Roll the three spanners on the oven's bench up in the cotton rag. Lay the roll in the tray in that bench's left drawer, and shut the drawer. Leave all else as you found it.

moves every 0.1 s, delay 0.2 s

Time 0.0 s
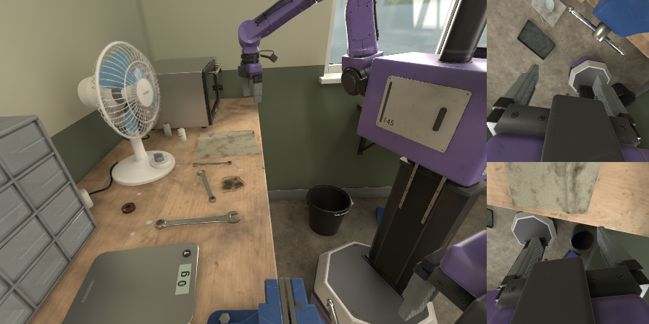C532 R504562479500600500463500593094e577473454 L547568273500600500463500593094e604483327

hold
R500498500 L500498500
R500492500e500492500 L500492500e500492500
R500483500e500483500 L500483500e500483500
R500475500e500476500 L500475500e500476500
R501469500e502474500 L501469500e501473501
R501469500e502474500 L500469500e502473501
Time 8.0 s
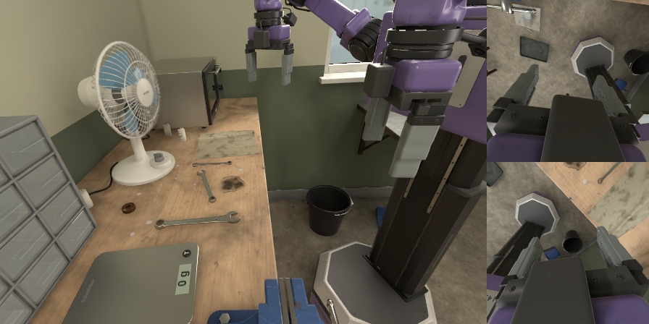C532 R515533418500600500421500561094e550475494 L546540328500600500513500599094e619470288

B500500449
B500500443
R500499501 B500500437
B500500432
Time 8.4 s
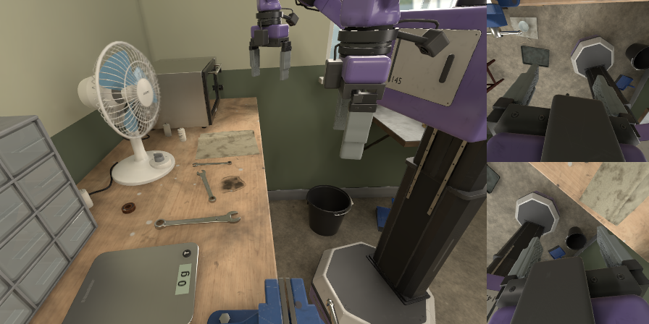C532 R518533436500600500430500572094e564475506 L536540342500600500528500596094e602470292

L500499501 B500500427
B500500423
R501500501 B500500420
B500500418
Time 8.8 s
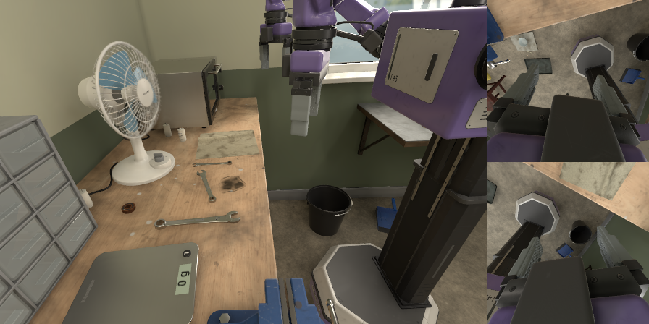C532 R527532460501600500447500585094e587475519 L524540365500600500547500588094e578470302

B500500416
R500500500500501501500 B500500415
B500500416
B500500417
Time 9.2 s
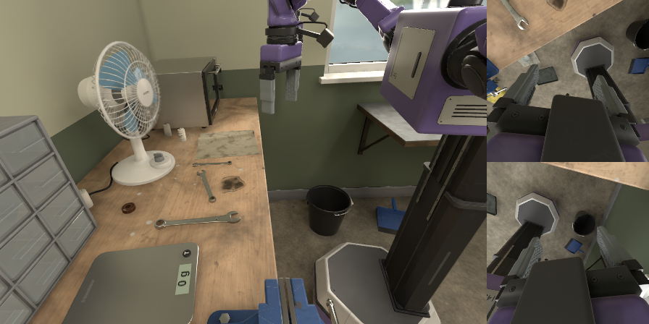C532 R543532486500600500470500595094e616475528 L517540394500600500568500574094e554470320

R501500500500500500500 B500500418
B500500420
B500500424
R500499499 B500500429
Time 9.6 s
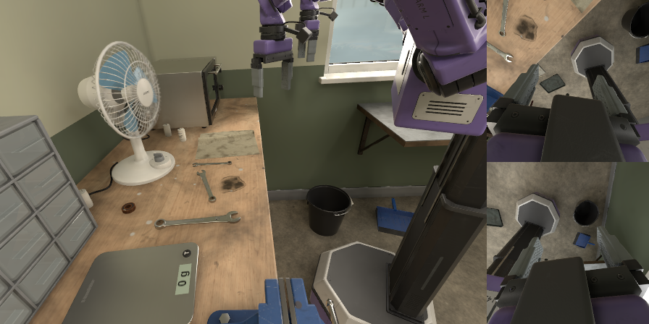C532 R566533506500600500495500600094e646475529 L518540423500600500584500555094e536470342

B500500433
B500500438
B500500445
B500500452
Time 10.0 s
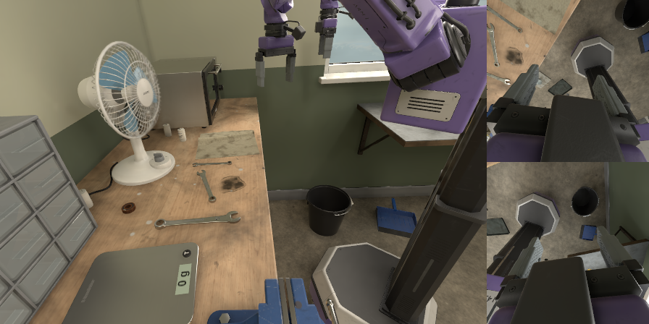C532 R587532518500600500515500599094e671475524 L524540447500600500593500537094e525470364

B500500458
R499500499 L499500499 B500500465
B500500474
B500500482
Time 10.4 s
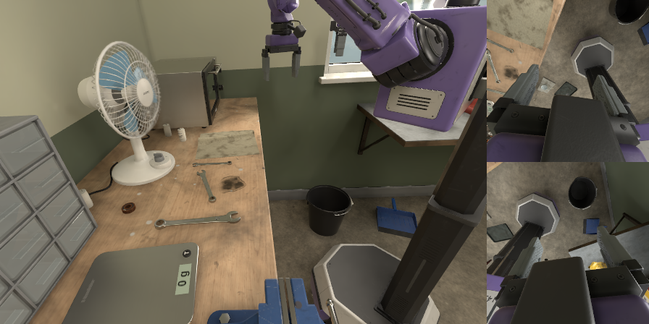C532 R602532523500600500528500596094e686475519 L530540461500600500597500525094e520470379

B500500490
R498500499500499500500 L499500498 B503500497
B513500500
B527500501
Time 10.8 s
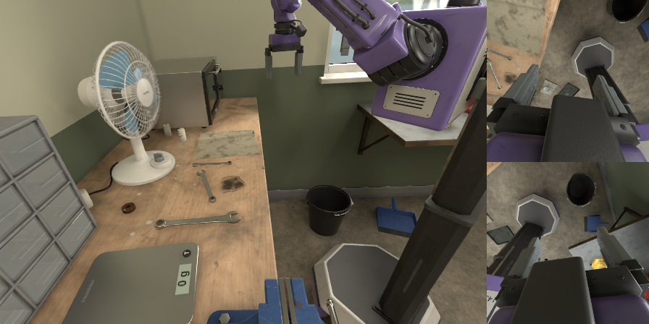C532 R606532525500600500531500595094e689475517 L532540465500600500598500521094e519470383

B541500500
R496503506 B551500500
L497503505 B558500500
B560500501
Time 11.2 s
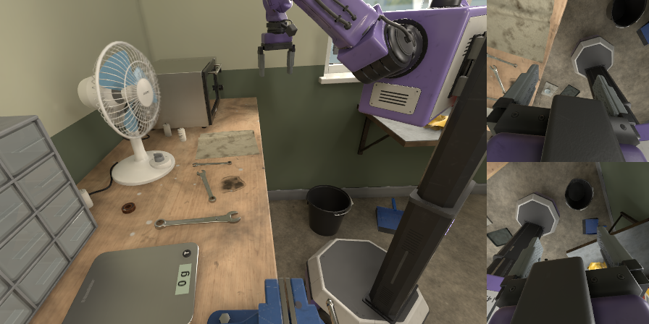C532 R596532537500600500530500595094e679475530 L522540476500600501598500521094e509470395

B557500500
B549500500
B538500500
B525500500
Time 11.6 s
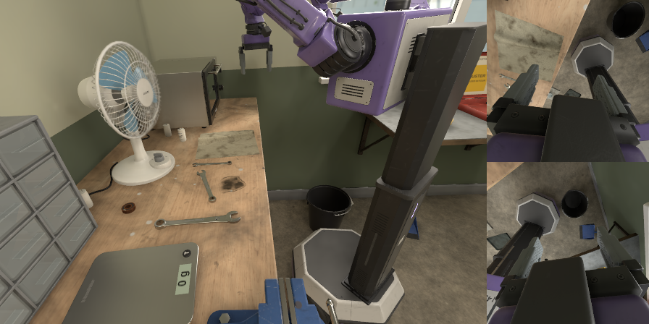C532 R580533556500600500530500595094e665475548 L507540496500600500598500521094e494470414

B510500501
B501500507
B499500517
B500500529
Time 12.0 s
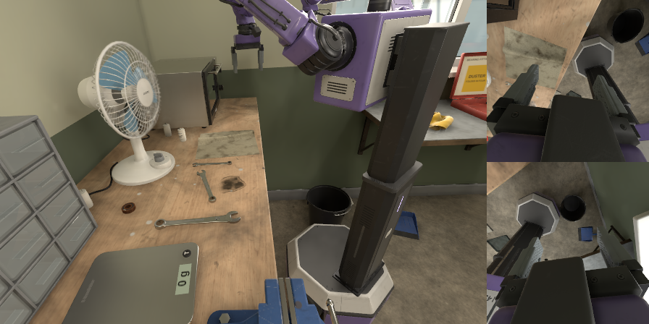C532 R576533561500600500530500596094e660475554 L503540501500600500598500522094e491470418

R497501501 L497501500 B500500541
B500500551
R497501500 B500500559
R500499497 B500500566
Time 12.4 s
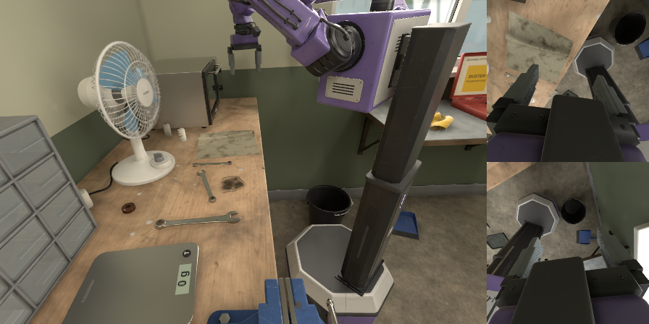C532 R563533557500600500519500598094e647475559 L497540488500600500595500533094e494470405

B500500572
L501499498 B500500577
R499500500 B500500579
B500500579
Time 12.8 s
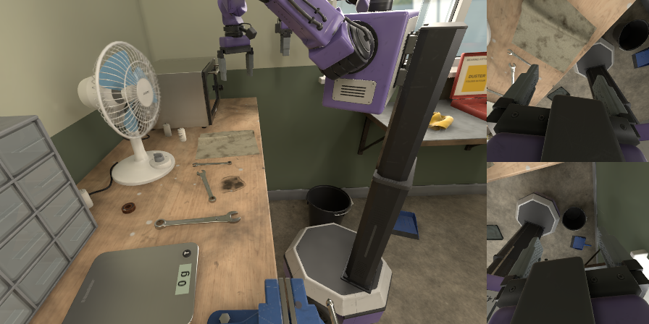C532 R540532544500600500498500600094e621475565 L490540463500600500586500552094e504470382

B500500578
B500500575
B500500570
B500500563
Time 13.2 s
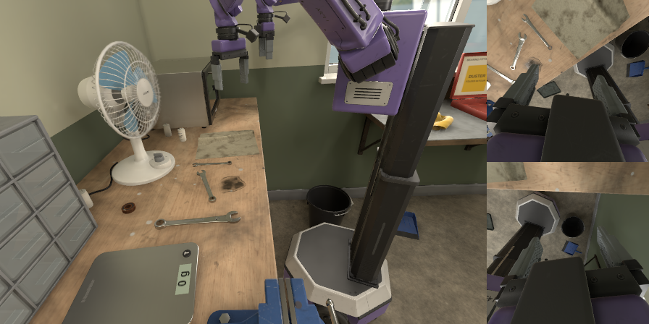C532 R518533526500600500475500597094e593475565 L488540436500600500571500570094e521470360

L500500501 B500500556
B500500547
R501500501 B500500536
L500500501 B500500525
